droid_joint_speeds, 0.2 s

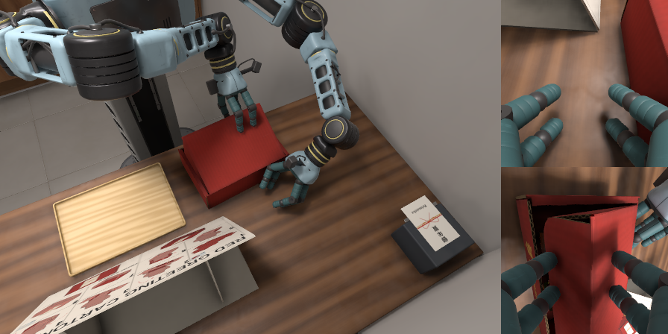R joints 111 -9 -107 110 77 -86 132, 359 76 120, 53 -11 -84, 82 -17 54, 47, tips 18 -32 131, 19 32 131, -19 32 131, -19 -32 131. L joints 68 27 -81 61 121 -66 8, 536 30 33, -16 -72 -68, -98 21 1, 42, tips 19 29 131, 19 -29 131, -19 -29 131, -19 29 132. Torso joints 634. Base. Camera 737 -270 774, -35 36 -87, 68 73 3

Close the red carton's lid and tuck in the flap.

[-0.30, 0.38, 0.19, -0.20, 0.43, 0.26, -0.62, 0.59, 0.001, 0.003, 0.006, 0.000, 0.000, 0.000, 0.000, 0.000, 0.000, 0.000, 0.000, 0.000, 0.00, 0.00, 0.00, 0.00, 0.00, 0.00, 0.00, 0.63, 0.000, 0.000, 0.000, 0.000, 0.000, 0.000, 0.000, 0.000, 0.000, 0.000, 0.000, 0.000, 0.000, 0.000, 0.000, 0.00]
